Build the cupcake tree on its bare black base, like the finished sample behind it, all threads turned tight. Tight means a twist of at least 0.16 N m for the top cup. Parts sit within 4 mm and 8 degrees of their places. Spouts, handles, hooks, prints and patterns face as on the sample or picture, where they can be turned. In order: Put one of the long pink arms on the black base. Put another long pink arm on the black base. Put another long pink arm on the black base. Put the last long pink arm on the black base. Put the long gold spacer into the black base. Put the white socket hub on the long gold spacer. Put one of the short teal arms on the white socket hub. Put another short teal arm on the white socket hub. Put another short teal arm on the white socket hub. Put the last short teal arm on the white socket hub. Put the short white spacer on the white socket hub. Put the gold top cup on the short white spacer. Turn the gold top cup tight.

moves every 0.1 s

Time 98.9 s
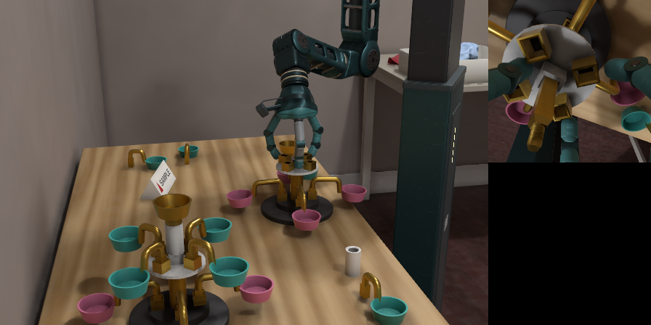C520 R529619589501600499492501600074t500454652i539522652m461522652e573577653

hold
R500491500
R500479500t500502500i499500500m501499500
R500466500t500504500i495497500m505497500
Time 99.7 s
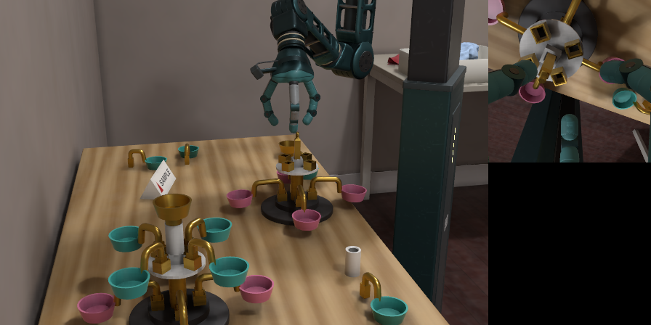C520 R525599591499600497498503600067t500457652i536521652m464521652e568577648

R470494528501518500500
R463505539502522499500
R460512545502524499500
R460517548502524500500
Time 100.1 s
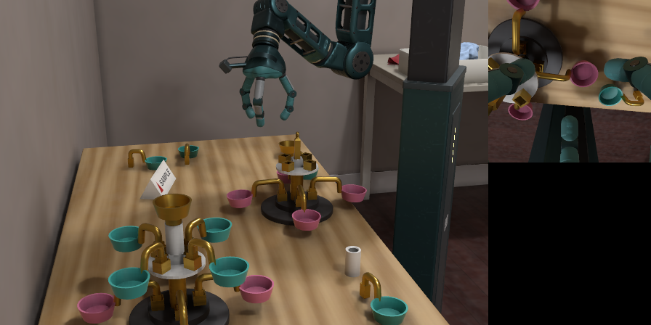C520 R510601608501600499530501595072t500456652i538522652m462522653e567577649

R460519549502524500500
R461519550501523500500
R461519550501522501500
R462520550501521501500
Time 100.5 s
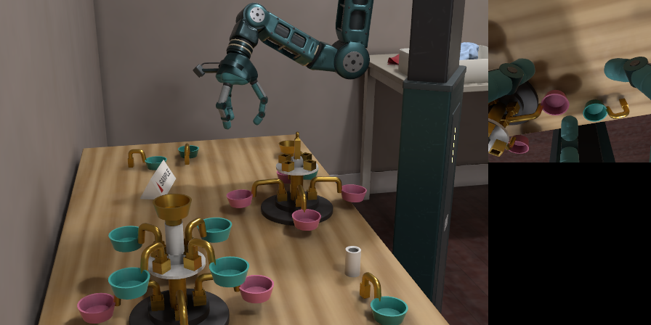C520 R497608626501600499556500583072t500456652i538522652m462522653e566577650

R462520550501521501500
R462520551501520501500
R463519552501519501500
R464519552501517501500
